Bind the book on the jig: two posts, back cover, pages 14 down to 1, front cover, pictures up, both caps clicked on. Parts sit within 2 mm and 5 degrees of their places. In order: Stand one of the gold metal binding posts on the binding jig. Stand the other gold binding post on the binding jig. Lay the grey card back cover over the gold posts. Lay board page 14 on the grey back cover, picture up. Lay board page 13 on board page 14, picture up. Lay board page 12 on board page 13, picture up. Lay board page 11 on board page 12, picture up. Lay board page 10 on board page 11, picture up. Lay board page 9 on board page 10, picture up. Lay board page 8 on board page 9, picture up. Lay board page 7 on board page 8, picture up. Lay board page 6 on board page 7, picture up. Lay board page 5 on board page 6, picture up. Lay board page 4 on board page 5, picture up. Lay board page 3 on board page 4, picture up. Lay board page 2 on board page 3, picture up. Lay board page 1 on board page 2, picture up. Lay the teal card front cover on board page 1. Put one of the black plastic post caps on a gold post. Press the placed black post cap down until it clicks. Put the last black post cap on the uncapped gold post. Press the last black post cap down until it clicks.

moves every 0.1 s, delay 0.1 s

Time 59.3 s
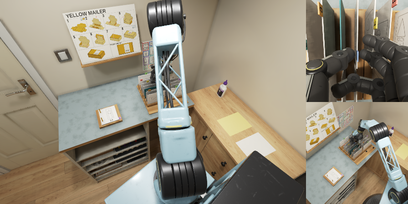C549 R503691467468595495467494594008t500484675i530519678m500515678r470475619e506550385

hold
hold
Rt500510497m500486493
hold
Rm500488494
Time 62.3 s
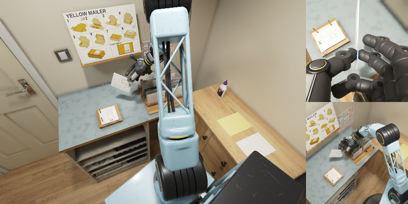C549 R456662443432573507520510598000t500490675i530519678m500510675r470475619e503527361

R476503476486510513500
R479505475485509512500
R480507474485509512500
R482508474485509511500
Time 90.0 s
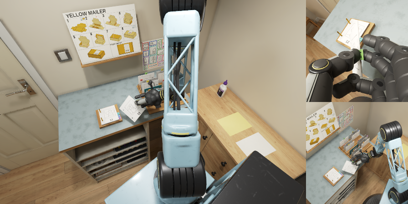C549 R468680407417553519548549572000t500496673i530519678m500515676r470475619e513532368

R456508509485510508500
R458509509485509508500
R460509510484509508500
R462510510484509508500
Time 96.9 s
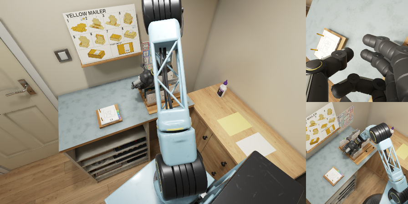C549 R466684450431572506555547569012t500481676i530519678m500517678r470475619e501542378

R531479536511484495500
R532481537511484495500
R532483537510484495500e506512511
R531486537510484495500
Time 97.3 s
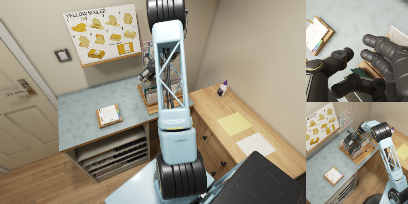C549 R479676465436576502540532586012t500481676i530519678m500517678r470475619e505544380

R531489538510483495500
R532492538510483495500
R532496537510483496500
R530502536509483496500
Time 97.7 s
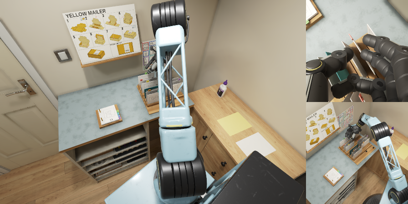C549 R491672478441580498523519596012t500481676i530519678m500517678r470475619e509551386

R530505535509483496500
R530508535509483496500
R529508533509483497500e514539522
R529510532508483497500
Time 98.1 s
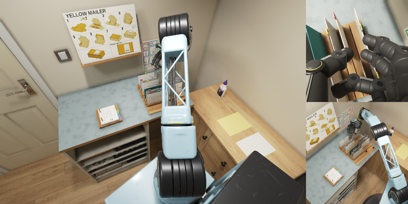C549 R505674494447585494496505600012t500481676i530519678m500517678r470475619e516565395

R526511529508483497500
R521514524507484497500
R516516517506487498500
R508516510504492499500
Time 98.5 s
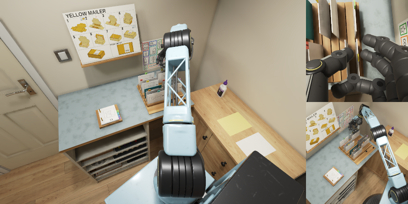C549 R515678505453588490472496596012t500481676i530519678m500517678r470475619e522583403

R503512504
R500506500
hold
hold
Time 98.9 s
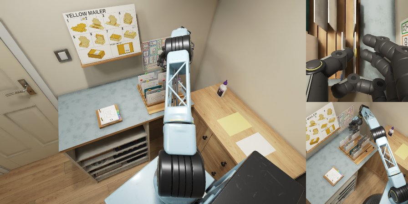C549 R517683506453588490468494595012t500481676i530519678m500517678r470475619e524589405

hold
R499505500
R498510499
R498515499
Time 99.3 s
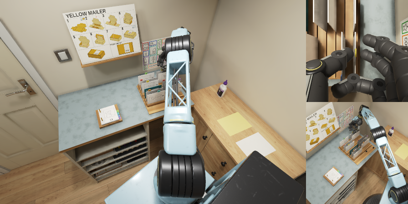C549 R517683506454588490468494595012t500481676i530519678m500517678r470475619e524589405

R499514500
R500513500
R500510500
R500507499
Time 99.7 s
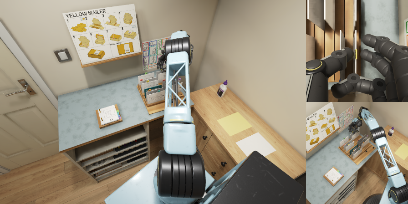C549 R516690506453588490468494595012t500481676i530519678m500517678r470475619e524592406

R500504500
hold
hold
hold
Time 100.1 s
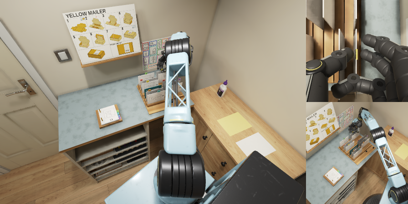C549 R516691506453588490468494595012t500481676i530519678m500517678r470475619e524593406

hold
hold
Rt500512497m500483493
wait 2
Rt500512496m500485493
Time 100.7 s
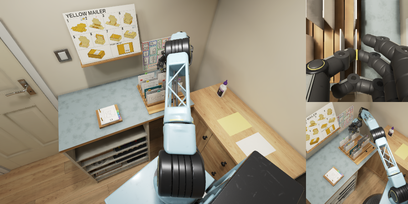C549 R516691506453588490468494595000t500487675i530519678m500508675r470475619e524593406

Rt500514495m500480489
hold
hold
Rt500512495
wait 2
R500494499
R500485499
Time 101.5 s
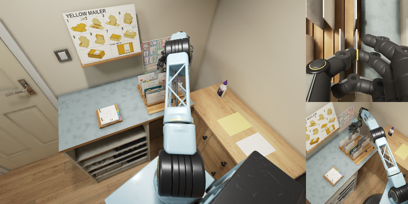C549 R516691506454588490468494595000t500489675i530519678m500509675r470475619e524593406

R500469499
R500457500
R500446501
R500442500499500500500
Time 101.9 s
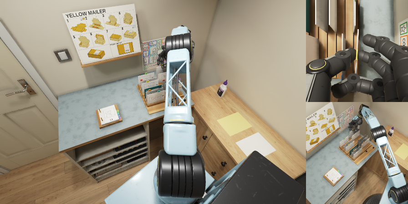C549 R516678506454588490468494595000t500489675i530519678m500508674r470475619e524587405

R500440500498503501500e499481493
R499443499497506503500
R497450496495511505500
R493459492493514507500
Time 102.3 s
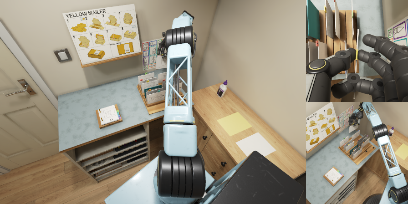C549 R516655506451587491474496596000t500489675i530519678m500508674r470475619e524578401

R487470484491516509500
R479480479491516509500
R474490473490516509500
R470498470489515508500
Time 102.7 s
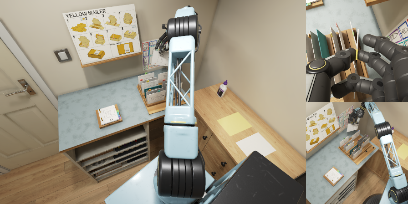C549 R509643499440580493496506600000t500489675i530519678m500508674r470475619e524566395

R467505468489515509500
R465509467489515509500e486471480
R464511464488514509500
R462512463488513509500
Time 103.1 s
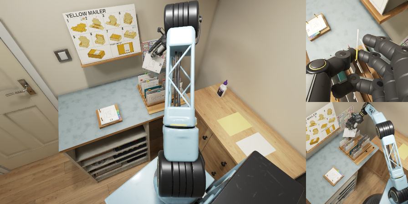C549 R497645488430571496514519597000t500489675i530519678m500508674r470475619e520553387

R461514463487513509500
R461515463487513509500
R459516462487512509500
R459517462486512509500
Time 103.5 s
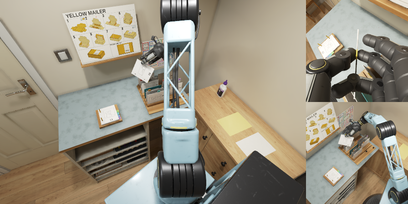C549 R481650474421561499528538588000t500489675i530519678m500508674r470475619e515544380

R460518462486511509500e489492493
R461520462486511510500
R460522461486510510500
R460522461485510510500
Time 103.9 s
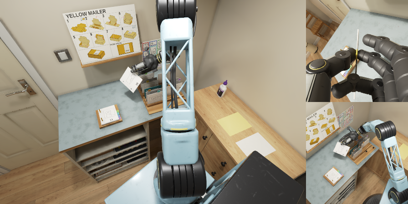C549 R465658459414550502535558574000t500489675i530519678m500508674r470475619e512541377

R462523461484509510500
R463525462484509510500
R465527462484508510500e493515512
R467528463485507511500e493519516
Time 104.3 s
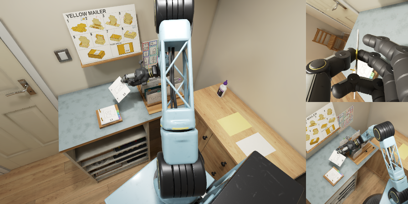C549 R447668441407537505534579552000t500488675i530519678m500508674r470475619e510542379

R469530465485507511500
R471533467484507511500
R475536471483506511500
R480538475484505511500
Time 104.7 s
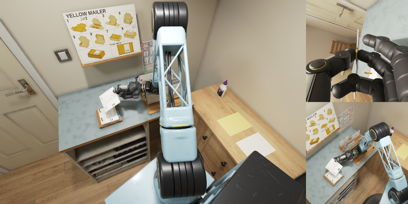C549 R434680428403523508525592530000t500488675i530519678m500508674r470475619e508552386

R487540484485504510500
R494539491487504509500
R498530496491503507500
R499518498494501504500e500525511
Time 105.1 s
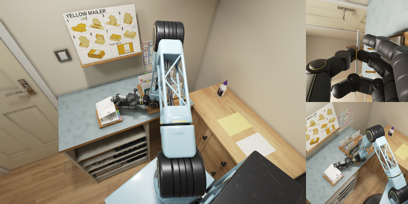C549 R429696422401512511513599510000t500488675i530519678m500508674r470475619e509571398

R500507500
hold
R500500500
hold
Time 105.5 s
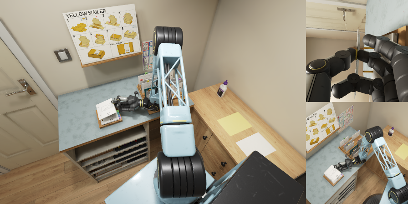C549 R429699422401510510510599506000t500488675i530519678m500508674r470475619e510578401

hold
R501505499500500502500
R502509499499500503500
R502511499499500503500
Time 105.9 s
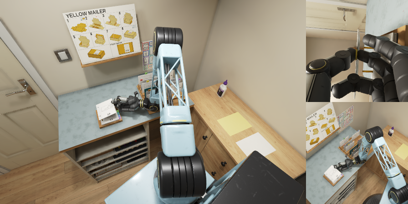C549 R429700421401509510509599506000t500488675i530519678m500508674r470475619e510578402

R501508500
R500506499501500499500
R500504500501500498500
R500502500501500497500
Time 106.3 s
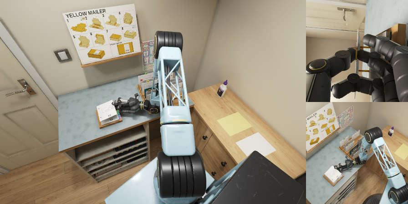C549 R429703421401508510508599506000t500488675i530519678m500508674r470475619e511583404

R499503499501500496500
R498504499502500494500
R498507499503500492500
R498506499503500493500
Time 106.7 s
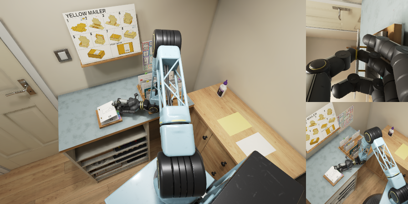C549 R429705421401512510513599508000t500488675i530519678m500508674r470475619e509581403

R498505499502500495500
R499502500501500497500
hold
hold
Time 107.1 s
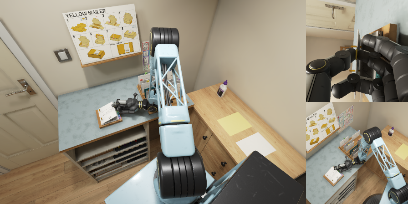C549 R429707421402519511521597511000t500488675i530519678m500508674r470475619e506579401

hold
hold
Rt500508496m500486493
Rt500492500m500511502
Rt500489500m500516503
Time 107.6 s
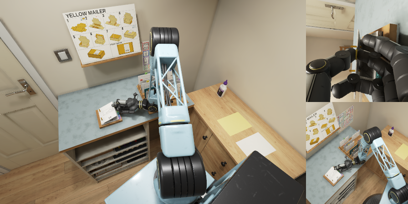C549 R429707421403520511521597511000t500488675i530519678m500508674r470475619e506578401

Rt500488500m500517503
Rt500497500m500513503
Rt500503500m500509503
R500502499t500506500m500504503
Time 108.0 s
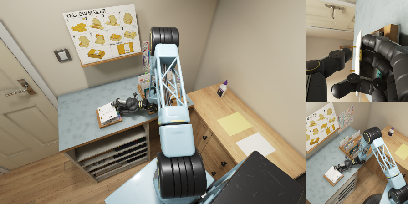C549 R429706421403520511521597511017t500478675i530519678m500518676r470475619e506578401

Rm500500502
Rt500503500m500496501
Rm500493499
Rm500492497
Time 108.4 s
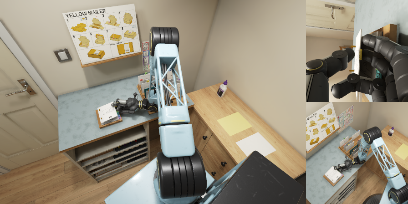C549 R429707421403520511521597511010t500484675i530519678m500517678r470475619e506578401

Rm500494495
Rm500500498
Rm500504501
Rm500507502
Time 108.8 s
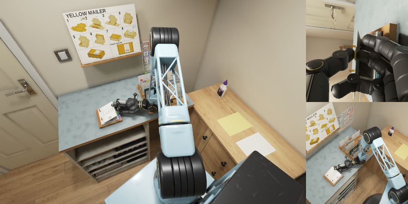C549 R429707421403520511521597511002t500484675i530519678m500509674r470475619e506578401

Rm500504501
Rm500503501
R501501500500500499500m500503502
R504502501500500497500m500504502
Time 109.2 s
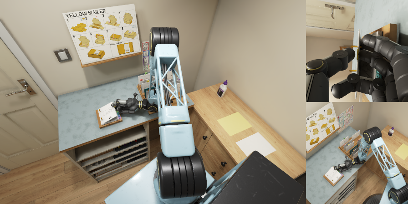C549 R429707421403520511521597511006t500484675i530519678m500513675r470475619e506578401

R507503503501499495500m500505502
R509503504502499492500
R511504505503498490500m500501500
R513504505505497487500m500498499
